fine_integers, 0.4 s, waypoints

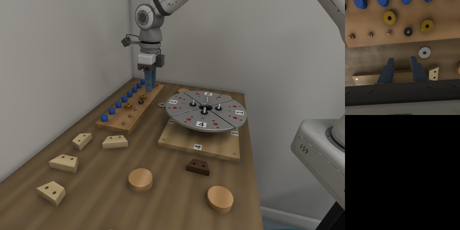R 579 -334 108, -1 1 -100, -33 -94 0, 32. Base. Camera 575 338 388, -10 -86 -51, -99 9 6
57906,-33427,10757,-30940,5207,182,3158,0,0,0

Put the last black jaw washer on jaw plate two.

61613,-36666,7065,-30973,5223,40,3158,23,0,0
